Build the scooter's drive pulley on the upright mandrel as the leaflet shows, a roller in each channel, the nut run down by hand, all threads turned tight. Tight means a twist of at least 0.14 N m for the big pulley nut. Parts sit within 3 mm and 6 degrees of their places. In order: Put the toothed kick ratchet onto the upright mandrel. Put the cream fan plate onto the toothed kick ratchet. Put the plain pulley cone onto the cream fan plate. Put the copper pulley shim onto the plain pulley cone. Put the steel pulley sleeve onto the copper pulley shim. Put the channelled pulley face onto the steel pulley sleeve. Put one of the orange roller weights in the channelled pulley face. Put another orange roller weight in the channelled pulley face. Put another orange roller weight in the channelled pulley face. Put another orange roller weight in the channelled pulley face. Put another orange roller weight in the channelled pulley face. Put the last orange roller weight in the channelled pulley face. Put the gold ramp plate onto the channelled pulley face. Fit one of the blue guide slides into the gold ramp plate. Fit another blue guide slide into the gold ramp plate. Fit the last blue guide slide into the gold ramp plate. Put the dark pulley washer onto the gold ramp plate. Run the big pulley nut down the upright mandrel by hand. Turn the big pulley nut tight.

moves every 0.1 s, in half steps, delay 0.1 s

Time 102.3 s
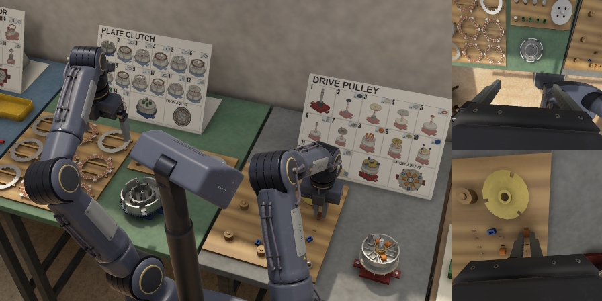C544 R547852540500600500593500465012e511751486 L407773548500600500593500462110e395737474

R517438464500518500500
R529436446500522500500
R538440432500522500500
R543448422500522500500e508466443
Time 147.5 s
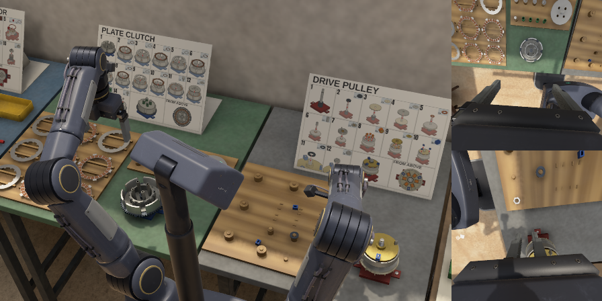C544 R551830498501600499541500591021e539733429 L407773548500600500593500462110e395737474

R397524543501504502500
R397528543501504502500
R398528542501506502500
R398530542501506502500
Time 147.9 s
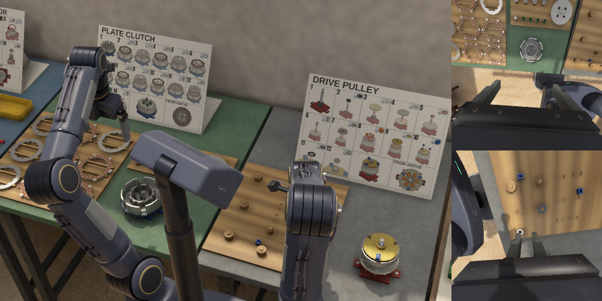C544 R529835507501600500544500590021e526731442 L407773548500600500593500462110e395737474

R399534544501506502500e425514560
R409534539501506502500e430518553
R420534535501504502500e439520546
R443530525501504502500
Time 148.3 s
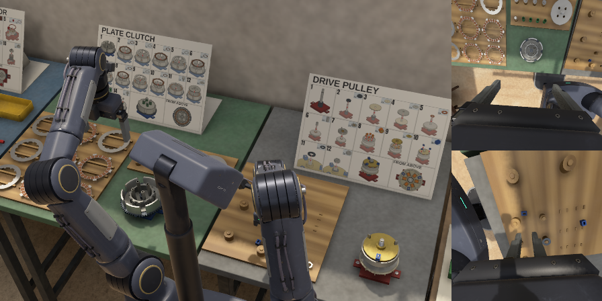C544 R508842516501600500548500588021e511734454 L407773548500600500593500462110e395737474

R462526517501506502500
R482514506
hold
hold
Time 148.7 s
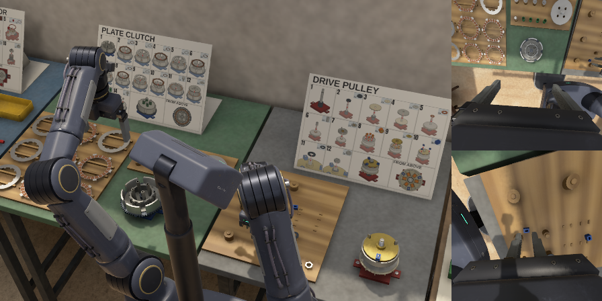C544 R501847520500600500551500586021e504737460 L407773548500600500593500462110e395737474

hold
R502500499
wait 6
R503498498
hold
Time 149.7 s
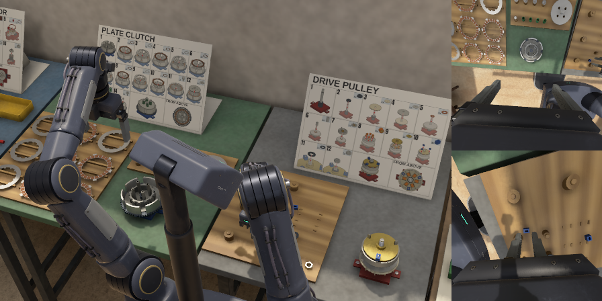C544 R502847520500600500551500586021e504737460 L407773548500600500593500462110e395737474

hold
hold
R500516497500498500500
R499532496500496500500
R500536497
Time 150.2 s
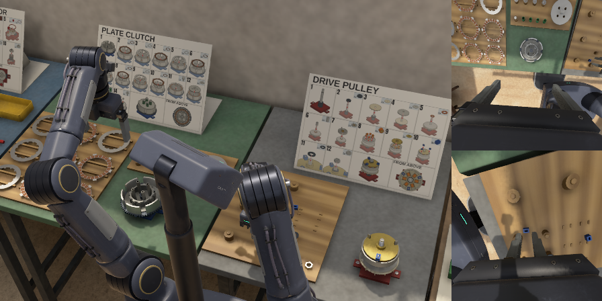C544 R502848520500600500550500586021e504738461 L407773548500600500593500462110e395737474

R500530497
R502522496
R500514497
hold
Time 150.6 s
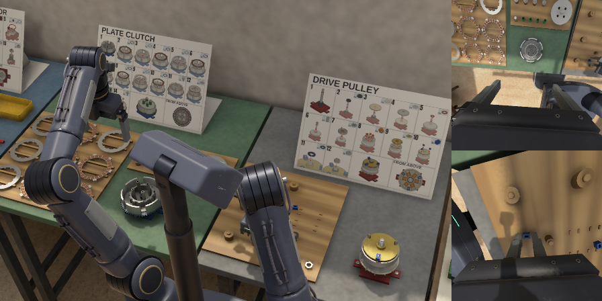C544 R502855520500600500549500587021e503740465 L407773548500600500593500462110e395737474

R502502499
hold
R500498497500500500479
R500498497
hold
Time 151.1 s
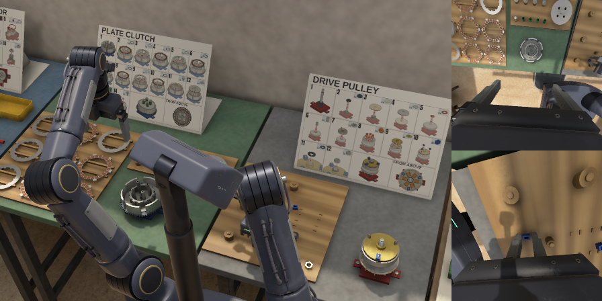C544 R502856520500600500549500587021e503740466 L407773548500600500593500462110e395737474

hold
hold
hold
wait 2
R500482497
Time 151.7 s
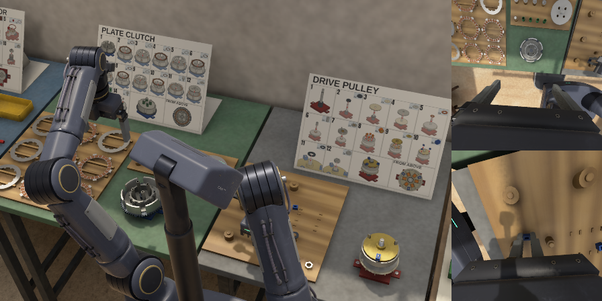C544 R502856520500600500549500587014e503740466 L407773548500600500593500462110e395737474

R506464495501502502500
R528450490501510502500
R558444483500520500500e528478458
R582446478500526500500
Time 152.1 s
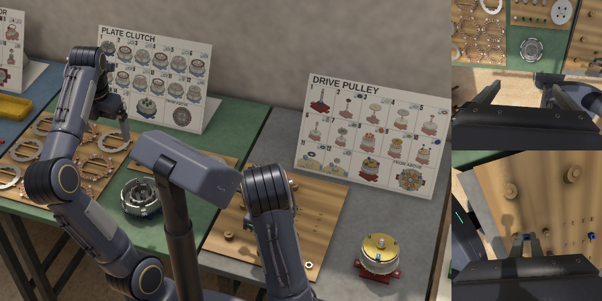C544 R505848519499600500554500584014e506737462 L407773548500600500593500462110e395737474

R597452474500528500500
R604456471499528498500
R607458471499528498500
R607462471499528498500e541492465
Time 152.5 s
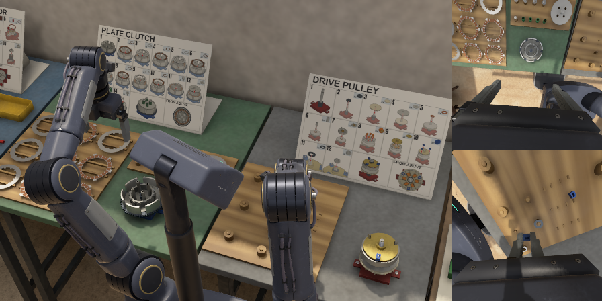C544 R526838513499600500569500572014e516733452 L407773548500600500593500462110e395737474

R606466472499528498500e538496470
R609466473499526498500e537496473
R609468473500526500500e537498479
R607470471502528499500e533500484
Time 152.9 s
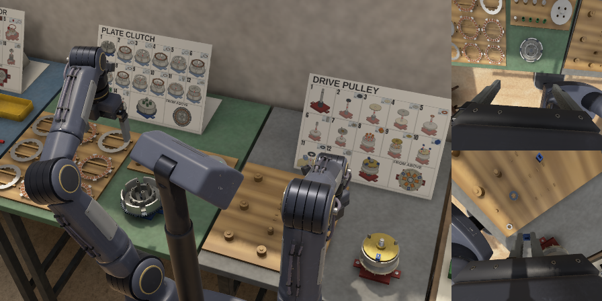C544 R549831508499600500582501557014e525732445 L407773548500600500593500462110e395737474

R607472471500528497500e527502492
R612474470499528498500e525504503
R610478472500526500500e524506514
R604484474500526500500
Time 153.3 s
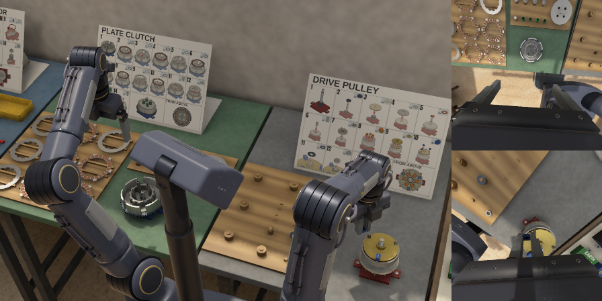C544 R571825502500600500592500539014e532732443 L407773548500600500593500462110e395737474

R593492475499528498500
R566504481499528498500
R540512489502524499500
R521510494502516499500
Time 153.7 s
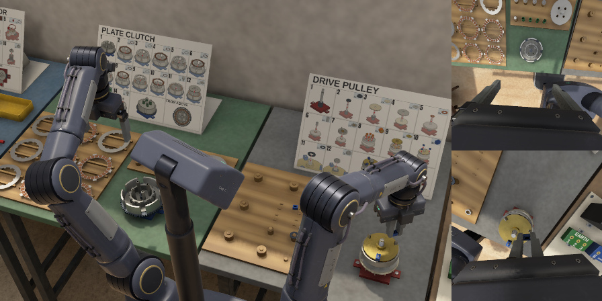C544 R588825497499600500598501520014e536734449 L407773548500600500593500462110e395737474

hold
hold
hold
hold
hold
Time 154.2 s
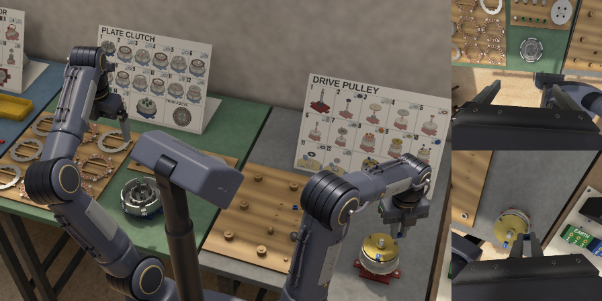C544 R590826497500600500599500515014e536734450 L407773548500600500593500462110e395737474

R496500498
hold
hold
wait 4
R500512497
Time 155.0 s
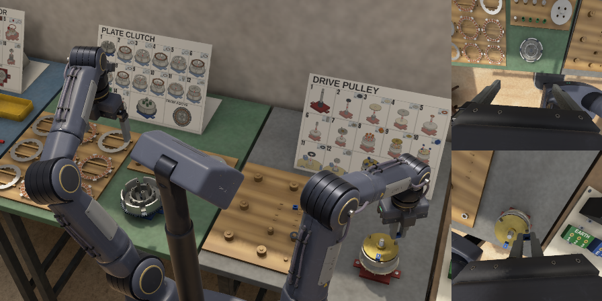C544 R590826497500600500599500515014e536734450 L407773548500600500593500462110e395737474

R500524497
R500524497500502500500
R502516499
R500512497
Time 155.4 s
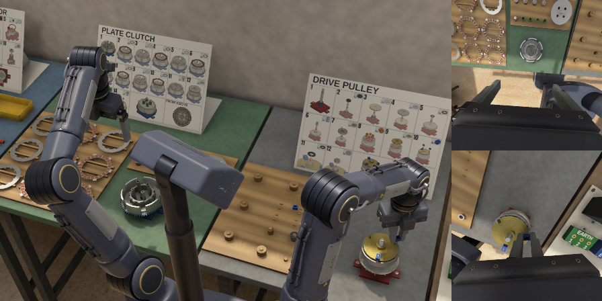C544 R590830497500600500599500515014e537735452 L407773548500600500593500462110e395737474

R499512498
R499512498
R500510497
R500504497
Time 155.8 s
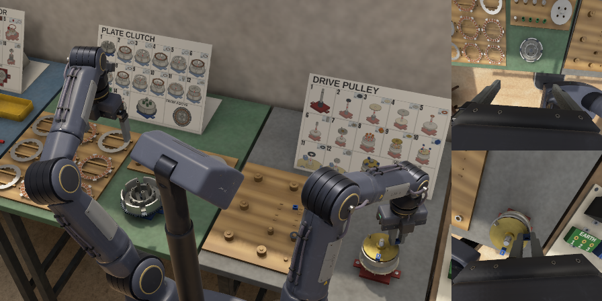C544 R590833497500600500599500514014e537735454 L407773548500600500593500462110e395737474

hold
hold
R499500498500500500510
R500500497500500500507
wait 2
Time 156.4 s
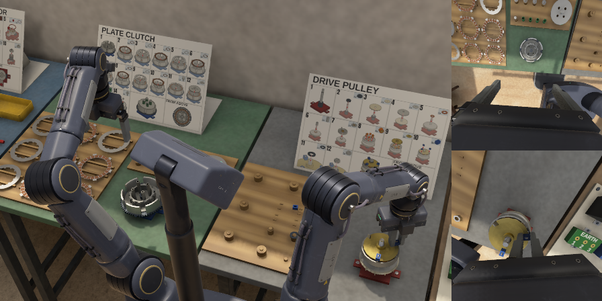C544 R590833497500600500599500514014e537736454 L407773548500600500593500462110e395737474

hold
hold
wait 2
R499482498e493498498
R497464500
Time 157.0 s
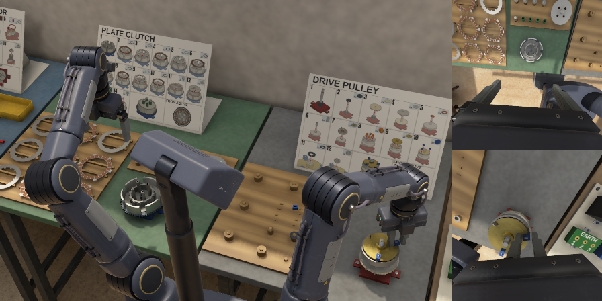C544 R590833497500600500599500514021e537736454 L407773548500600500593500462110e395737474

R486446511500504500500
R472442522500508500506
R448456544500510500500
R429480559500510500500
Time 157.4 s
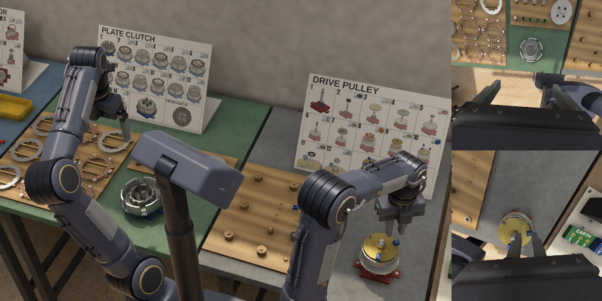C544 R587824500500600500599500512021e534734451 L407773548500600500593500462110e395737474

R422500566500510500500e456504538
R419512569500510500500e452508546
R421522565500510500500e454512549
R423526564501510502500e456516548
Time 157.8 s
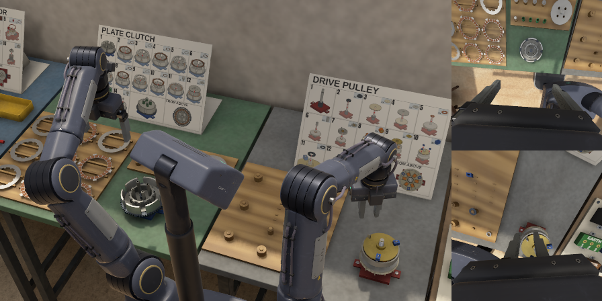C544 R571822514500600500600500504027e525735457 L407773548500600500593500462110e395737474

R423530564501510502500
R424534565501510502500
R427538563500510500500
R427540563500510500500
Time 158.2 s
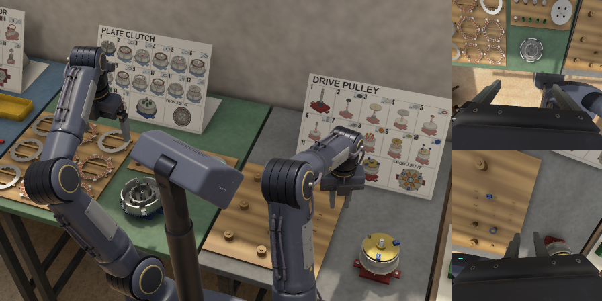C544 R555829528500600500600500497027e516739468 L407773548500600500593500462110e395737474

R428540560501510502500
R428544560503510500500e457538549
R437544555503510500500e458540546
R443544547501510502500
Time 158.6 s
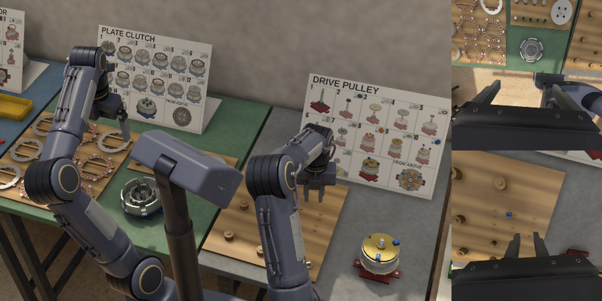C544 R540838542500600499599500489027e508746478 L407773548500600500593500462110e395737474

R460536534501510502500
R476528519500510500500
R491514507
R498504501
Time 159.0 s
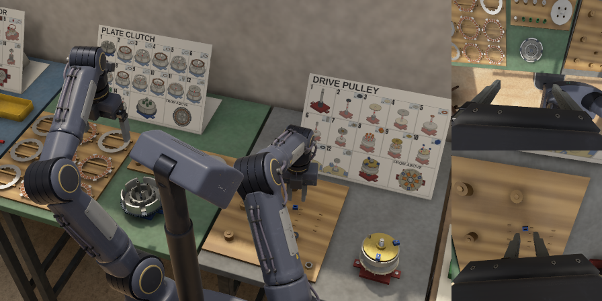C544 R530846550500600499598500481027e502753486 L407773548500600500593500462110e395737474

hold
R500498497
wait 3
R503498498
hold
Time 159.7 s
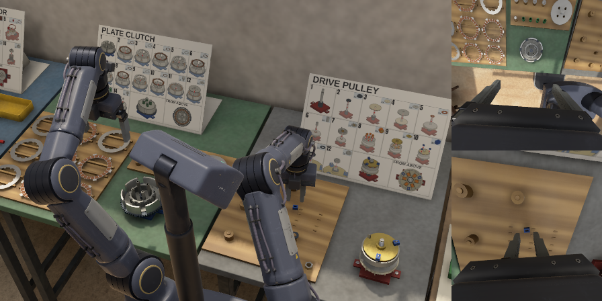C544 R530847550500600499598500481027e502753486 L407773548500600500593500462110e395737474

hold
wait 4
R500516497
R500532497
R500538497
